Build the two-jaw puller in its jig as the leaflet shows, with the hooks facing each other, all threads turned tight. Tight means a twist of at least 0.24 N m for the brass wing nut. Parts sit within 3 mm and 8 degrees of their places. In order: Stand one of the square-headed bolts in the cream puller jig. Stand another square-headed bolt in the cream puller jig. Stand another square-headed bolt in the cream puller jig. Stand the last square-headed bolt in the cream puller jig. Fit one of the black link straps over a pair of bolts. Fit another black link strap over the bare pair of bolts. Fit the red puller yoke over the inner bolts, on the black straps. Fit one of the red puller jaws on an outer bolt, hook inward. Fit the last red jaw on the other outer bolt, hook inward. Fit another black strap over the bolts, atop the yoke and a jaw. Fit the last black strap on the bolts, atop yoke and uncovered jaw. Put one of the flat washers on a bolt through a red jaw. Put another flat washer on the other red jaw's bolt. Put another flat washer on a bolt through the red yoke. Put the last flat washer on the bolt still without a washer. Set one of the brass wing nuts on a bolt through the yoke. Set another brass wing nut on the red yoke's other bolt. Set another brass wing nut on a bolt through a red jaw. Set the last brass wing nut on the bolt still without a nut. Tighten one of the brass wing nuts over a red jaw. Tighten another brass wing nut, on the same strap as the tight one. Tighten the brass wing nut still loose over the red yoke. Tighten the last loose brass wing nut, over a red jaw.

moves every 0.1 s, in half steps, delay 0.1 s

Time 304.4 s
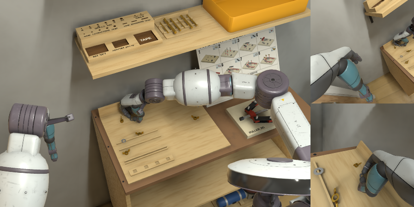C546 R471790515499600500420499560003t524541634i527573636m509554593e607723487 L414714426500600500539500408119t522514652i530370654m506370654e414724308

R500506500
R500500500t501503498i501497499m500500496
R501492499t501503499m500500496
R501484499
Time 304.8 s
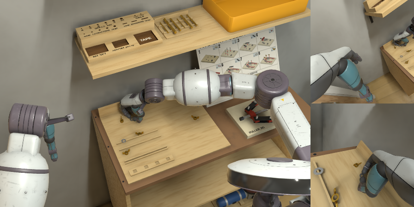C546 R472789515499600500420500560003t524540633i527573635m509554587e607723487 L414714426500600500539500408119t522514652i530370654m506370654e414724308

R500480500
R500474500
R499470499
R499478501
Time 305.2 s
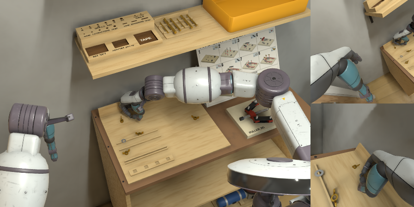C546 R471784514499600500420499560003t524540633i527573635m509554586e607721486 L414714426500600500539500408119t522514652i530370654m506370654e414724308

R500492500
R500500500
hold
R500496500
R500478500e500480497
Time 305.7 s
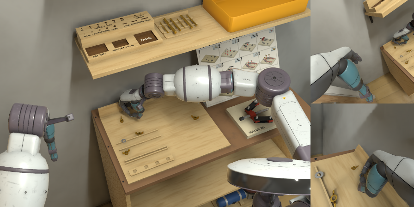C546 R471783515500600500420500560003t524540633i527573635m509554586e607720486 L414714426500600500539500408119t522514652i530370654m506370654e414724308

R503458500
R521450499
R545454498
R571474498
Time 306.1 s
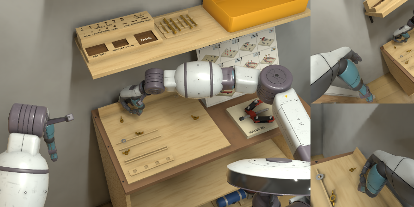C546 R476774514500600500420499560003t524540633i527573635m509554586e612715486 L413714426500600500539500408119t522514652i530370654m506370654e414725308

R585492496e585492507
R592500494e589490503
R591500493499500499500e592494500
R591502493e586498497
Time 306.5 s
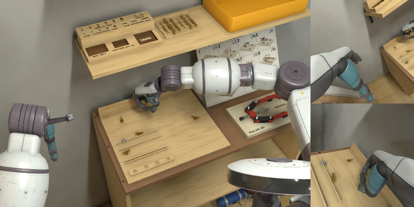C546 R493773513499600501420499560003t524540633i527573635m509554586e632713487 L414714426500600500539500408119t522514652i530370654m506370654e414725308

R591500496e589502494
R592502497e586506491
R592500497e588504487
R592502494e585506484
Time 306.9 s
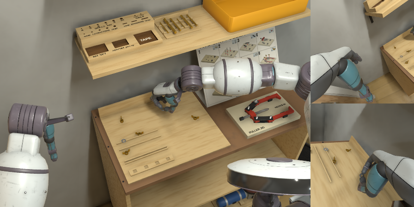C546 R512773512499600501420499560003t524540633i527573635m509554586e651714485 L414714426500600500539500408119t522514652i530370654m506370654e414725309

R591498496e584502480
R592500494e585502476
R592500494e585508473
R591500493e587508469
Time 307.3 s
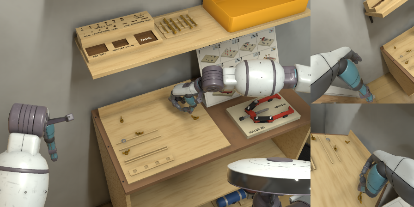C546 R532773511499600501420499560003t524540633i527573635m509554586e670715480 L414714426500600500539500408119t522514652i530370654m506370654e414724308

R591500496
R591500496
R591500496
R589500494e577510456
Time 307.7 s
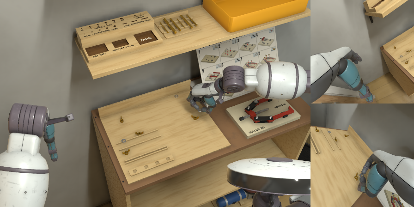C546 R554773510499600501420499560003t524540633i527573635m509554586e689719472 L414714426500600500539500408119t522514652i530370654m506370654e414724308

R591500493e576508452
R592498494
R591500496
R589502494
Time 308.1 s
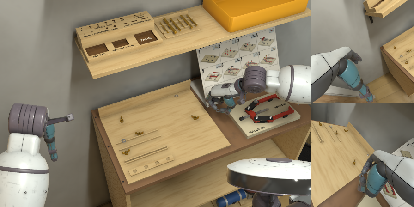C546 R574773508499600501420499560003t524540633i527573635m509554586e706722461 L414714426500600500539500408119t522514652i530370654m506370654e414725308

R591500496
R591500496e566514436
R591500496
R589498494
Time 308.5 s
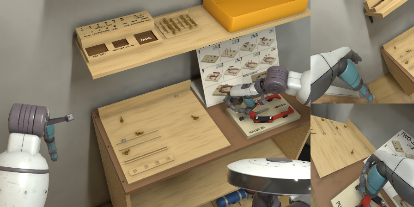C546 R593773507499600501420499560003t524540633i527573635m509554586e720726447 L414714426500600500539500408119t522514652i530370654m506370654e414724308

R591502493
R589500494
R589500494
R582500496
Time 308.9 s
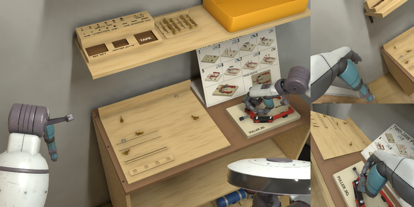C546 R613773506500600501420499560003t524540633i527573635m509554586e731732432 L414714426500600500539500408119t522514652i530370654m506370654e414724308

R569502497
R548514498
R524526499
R508520500
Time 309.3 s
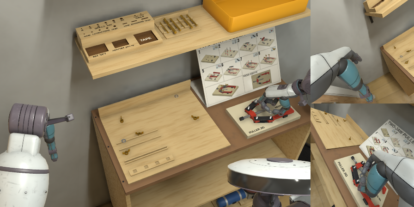C546 R624776505500600500420499560003t524540633i527573635m509554586e736735424 L414714426500600500539500408119t522514652i530370654m506370654e414724308

hold
hold
hold
R499508499
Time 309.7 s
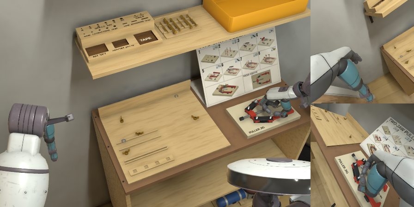C546 R624777505500600500420500560003t524540633i527573635m509554586e736736424 L414714426500600500539500408119t522514652i530370654m506370654e414724308

R497516500
R497518500
R500516500
hold
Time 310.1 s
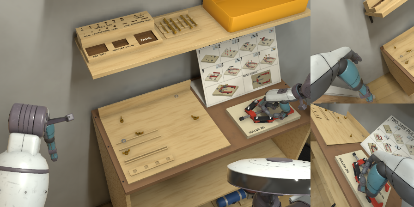C546 R624780505500600500420500560003t524540633i527573635m509554586e736736424 L414714426500600500539500408119t522514652i530370654m506370654e414724308

hold
R500500500
hold
R500502500
R500506500
R500512500
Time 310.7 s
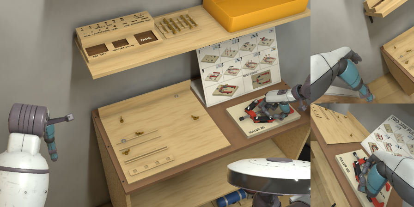C546 R624781505500600500420500560003t524540633i527573635m509554586e736736423 L414714426500600500539500408119t522514652i530370654m506370654e414724308

R500510500
hold
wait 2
Rt500501500i500498500
Rt499500500i500499500
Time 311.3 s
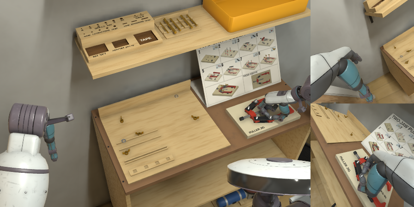C546 R624782505500600500420500560003t524540633i527573635m509554586e736736423 L414714426500600500539500408119t522514652i530370654m506370654e414724308

Rt500499500i500501500
hold
Rt501498500i500502500
Rt500496500i499506500m500500503
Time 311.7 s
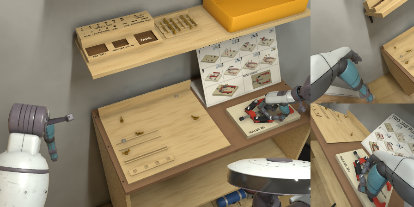C546 R624782505500600500420500560004t524539634i527573635m509554586e736736423 L414714426500600500539500408119t522514652i530370654m506370654e414724308

Rt500497500i499506500m500500505
Rm500500506
hold
hold
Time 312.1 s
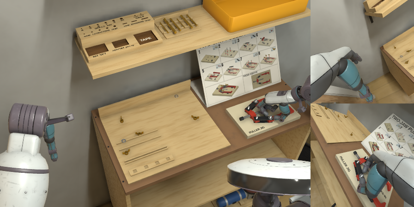C546 R624782505500600500420500560010t524536634i526579636m509554591e736736423 L414714426500600500539500408119t522514652i530370654m506370654e414724308

R500492500t500501500m500500501
R500478500
R500464500
R500456500
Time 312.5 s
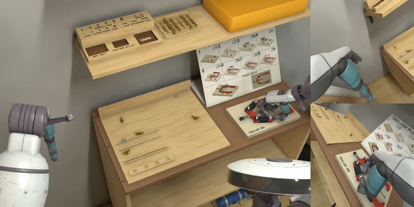C546 R624778505500600500420500560010t524537634i526580636m509554592e736736424 L414714426500600500539500408119t522514652i530370654m506370654e414724308

R500462500
R499480501
hold
hold
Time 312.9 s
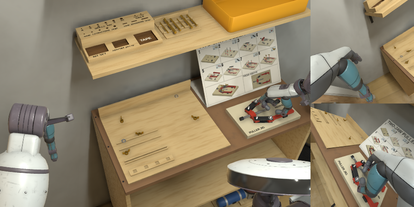C546 R624773505500600500420500560009t524537634i526580636m509554592e736735424 L414714426500600500539500408119t522514652i530370654m506370654e414724308

hold
R473498495500498500500t500496500i499503500
R442496492500496500500t500495500i499505500
R414496492500494500500
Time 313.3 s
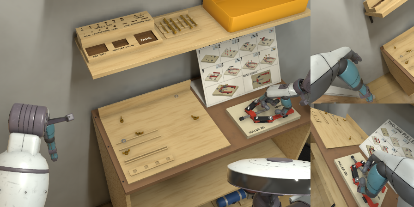C546 R620773505500600500419500559012t524535634i526581636m509554592e734734428 L414714426500600500539500408119t522514652i530370654m506370654e414724308

R398500490500494500500e455470571 Le501500501
R390500487500494500500e445464576
R390498487500494500500e439468578
R391502486500492500500e437474575
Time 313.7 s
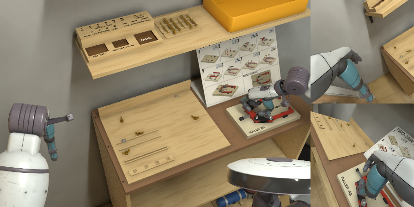C546 R598772502500600500417500556017t524532634i525584636m509554593e722727445 L414714426500600500539500408119t522514652i530370654m506370654e414725309

R391500486501492501500e431472572
R391500486501494501500e428472570
R390500487501494501500e420474569
R390500487501492501500e418476565
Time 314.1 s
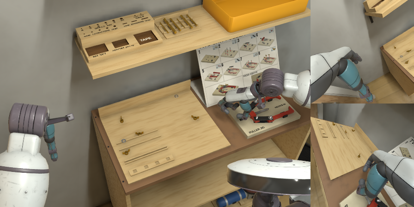C546 R572772499501600500414501551017t524532634i525584636m509554593e706721461 L414714426500600500539500408119t522514652i530370654m506370654e414725309

R391500488500492503500e414480561
R393500487499494501500e409482558
R391500486500494500500e403480555
R391500486501494501500e400484549
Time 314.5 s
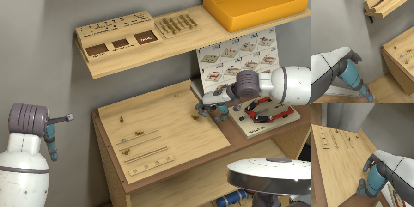C546 R551772496501600499412501547017t524532634i525584636m509554593e685716474 L414714426500600500539500408119t522514652i530370654m506370654e414725309

R390500487501494501500e403486544
R391502486501492501500e399490539
R393500487501492501500e399492534
R391500488501494501500e402490528
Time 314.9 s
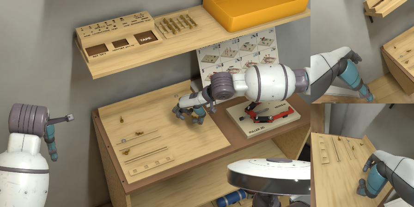C546 R524772493501600500409501541017t524532634i525584636m509554593e663714482 L414714426500600500539500408119t522514652i530370654m506370654e414725309

R393502487501494501500e396490522
R391500486501494501500e398494518 Le500500500
R390500487501492501500e397498514
R391498488500492503500e397498508
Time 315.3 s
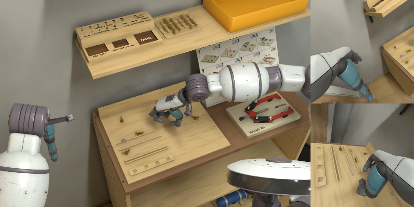C546 R504772490501600500407501537017t524532634i525584636m509554593e639712486 L414714426500600500539500408119t522514652i530370654m506370654e414725309

R393502487500494503500e398504504 Le499506501
R393500487501494501500e397506500
R391498488503494503500e398506496
R396508487501494501500e400514491
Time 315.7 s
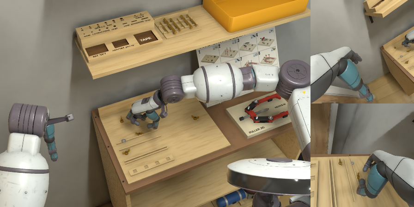C546 R480772487501600499405501532017t524532634i525584636m509554593e616713486 L414714426500600500539500408119t522514652i530370654m506370654e414725309

R407516490501494501500e410514487 Le503492494
R442532495e446520493
R477544500e483522500
R500534503
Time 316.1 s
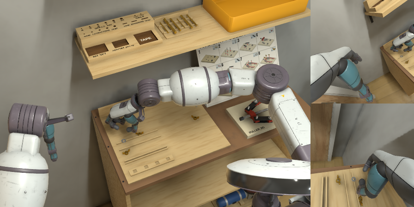C546 R463777485501600499404501529017t524532634i525585636m509554593e603717485 L413714426500600500539500408119t522514652i530370654m506370654e414724308

R503512503
hold
hold
R500518492
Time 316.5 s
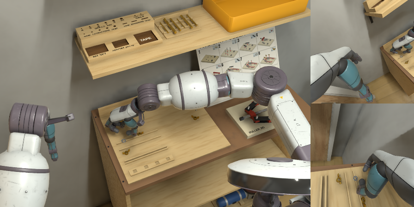C546 R463780485500600500404500529017t524532634i525585636m509554593e603718485 L414714426500600500539500408119t522514652i530370654m506370654e414724308

R499538484500498500500
R499546487
R499538493
R500528497e499510501
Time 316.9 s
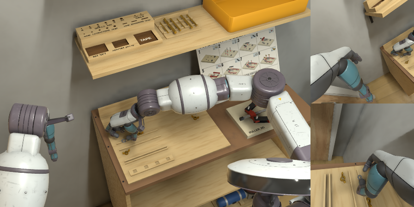C546 R463788483500600500404500529017t524532634i525585636m509554593e602722485 L414714426500600500539500408119t522514652i530370654m506370654e414724308

R499520499e500504500
R500518500
hold
hold
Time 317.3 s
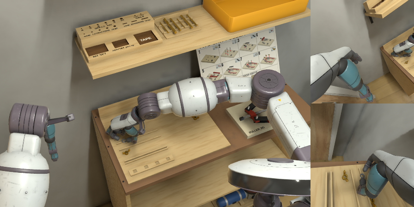C546 R463789483500600500404500529015t523534631i525585636m509554593e602722485 L414713426500600500539500408119t522514652i530370654m506370654e414724308

R499516501t501498503
R499514501t501497503
R499500501t502497504
R499484504
R501472510t502497503
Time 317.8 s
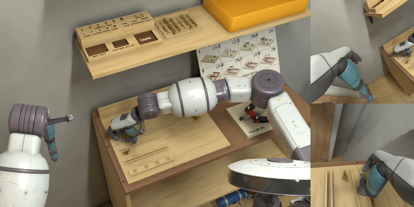C546 R463788483501600500404501529018t525531634i525585636m509554593e602721485 L414714426500600500539500408119t522514652i530370654m506370654e414724308

R505462514t500500499
R505462514e507480499
R505470514t499501498e507482499
R501484510t499501499
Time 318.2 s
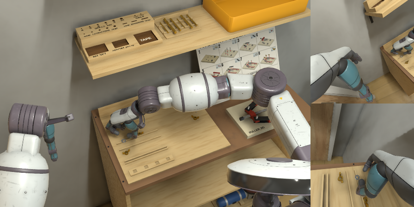C546 R464781486500600500404500529018t525531634i525585636m509554593e604718485 L414714426500600500539500408119t522514652i530370654m506370654e414724308

hold
hold
hold
R500492500500492500500
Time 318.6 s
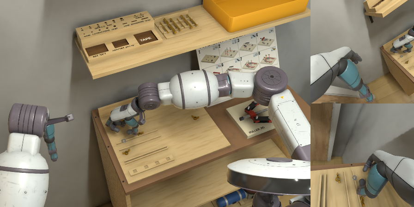C546 R464780486500600500404500529017t524532633i525585636m509554593e604718485 L414714426500600500539500408119t522514652i530370654m506370654e414724308

R499488499500484500500
R497490500500474500500
R494496500500466500500
R494500500499464501500
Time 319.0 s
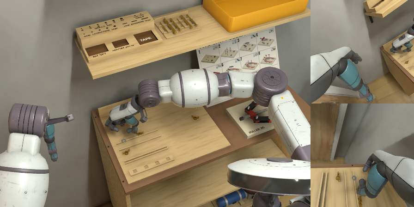C546 R464778486500600500401500511017t524532633i525585636m509554593e603722486 L414714426500600500539500408119t522514652i530370654m506370654e414724308

R494502497499464501500e490530501
R494502497500464500500
R494500497500464500500
R494500497500464500500
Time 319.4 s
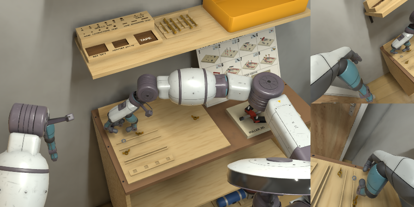C546 R463778486500600501401500487017t524532633i525585636m509554593e600728486 L414714426500600500539500408119t522514652i530370654m506370654e414724308

R494500500499464499500
R494502500499464499500e468522492
R494502497500466500500
R494500497500466500500
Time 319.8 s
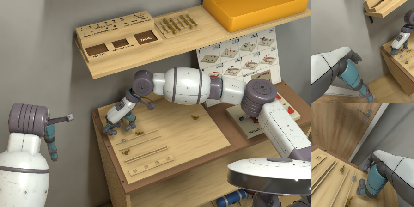C546 R461778485500600500408500461017t524532633i525585636m509554593e594734484 L414714426500600500539500408119t522514652i530370654m506370654e414725309

R494498497499464499500
R496500499499464499500
R494502497500464500500e456506484
R493502498500464500500
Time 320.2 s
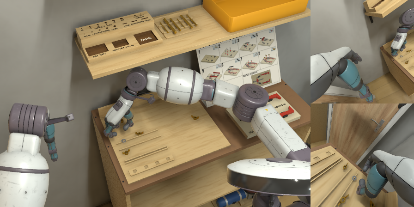C546 R460778485499600500422499437017t524532633i525585636m509554593e586737481 L414714426500600500539500408119t522514652i530370654m506370654e414724308

R494502497501466499500
R494510497500474497500
R496512499500482497500
R500510500500490500500
